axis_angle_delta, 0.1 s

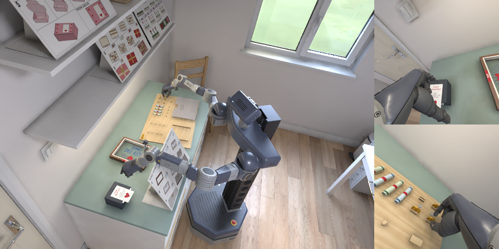R 323 -800 45, 7 -3 -100, 92 -38 8, 5, tips 15 33 124, 16 61 126, 6 44 74, -10 40 66, -21 39 59. L 691 42 202, 1 -14 -99, -100 8 -2, 64, tips 15 7 125, 15 -101 125, 6 -44 74, -9 -40 66, -21 -40 60. Base. Camera 694 877 1422, -24 -67 -70, -96 25 9

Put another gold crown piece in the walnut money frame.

right position: 0.1 0.0 -0.9; rotation: -0.39 0.04 0.92 0.1; gripper: 0.5; index: 0.0 0.0 0.0; middle: 0.0 0.0 0.0; ring: 0.0 0.0 0.0; little: 0.0 0.0 0.0
left position: 0.0 0.0 0.0; gripper: 6.4; thumb: 0.1 0.0 0.0; index: 0.0 0.0 0.0; middle: 0.0 0.0 0.0; little: 0.0 0.0 0.0
base: 0.0 0.0 0.0
